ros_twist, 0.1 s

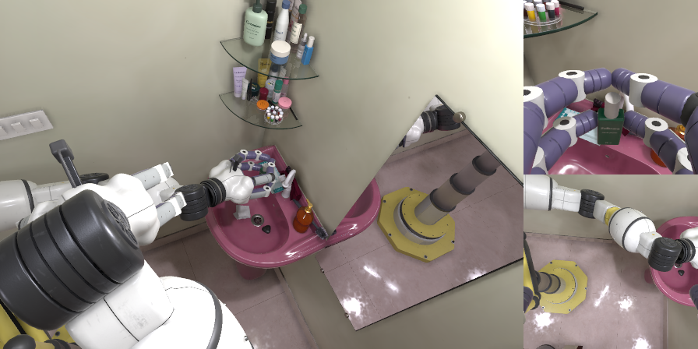R 417 -214 1611, 22 53 -82, 95 -30 6, 202, tips 29 -117 235, 29 116 235, -29 116 235, -29 -116 235. L 939 -189 1202, 94 -6 -34, -3 -100 9, 0, tips 29 11 232, 29 -11 231, -29 -27 235, -29 27 235. Camera 356 -546 2171, 47 30 -83, 67 -73 12

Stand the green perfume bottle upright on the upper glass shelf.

right_twist: {linear: {x: 0.000, y: 0.000, z: 0.000}, angular: {x: 0.00, y: 0.00, z: 0.00}}
right_gripper: {position: 0.202}
right_thumb: {thumb_x: 0.000, thumb_y: 0.000, thumb_z: 0.000}
right_index: {index_x: 0.000, index_y: 0.000, index_z: 0.000}
right_middle: {middle_x: 0.000, middle_y: 0.000, middle_z: 0.000}
right_ring: {ring_x: 0.000, ring_y: 0.000, ring_z: 0.000}
left_twist: {linear: {x: 0.017, y: 0.080, z: 0.224}, angular: {x: 0.07, y: 0.00, z: 0.41}}
left_gripper: {position: 0.000}
left_thumb: {thumb_x: 0.000, thumb_y: 0.025, thumb_z: 0.000}
left_index: {index_x: 0.000, index_y: -0.029, index_z: 0.017}
left_middle: {middle_x: 0.000, middle_y: -0.035, middle_z: 0.010}
left_ring: {ring_x: 0.000, ring_y: 0.033, ring_z: 0.009}
